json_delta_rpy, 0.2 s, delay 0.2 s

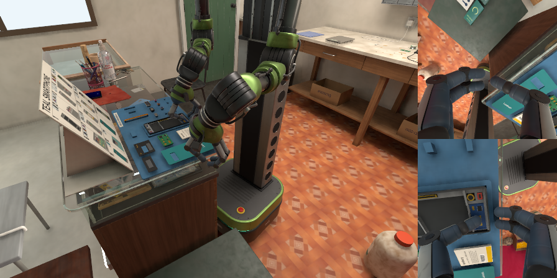R 378 -7 10, -7 2 -100, -97 24 8, 20, tips 0 -18 127, 12 19 130, -12 19 130. L 534 286 57, 0 0 -100, 41 -91 0, 8, tips 0 13 129, 12 -12 131, -12 -11 131. Base. Camera 862 657 501, -54 -60 -59, -73 69 -3

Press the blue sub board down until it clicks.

{"right": {"grip": 0.20, "thumb": {"thumb_x": 0.0, "thumb_y": -2.4, "thumb_z": 1.9}}, "left": {"position": {"x": -0.4, "y": -0.3, "z": 0.1}}}
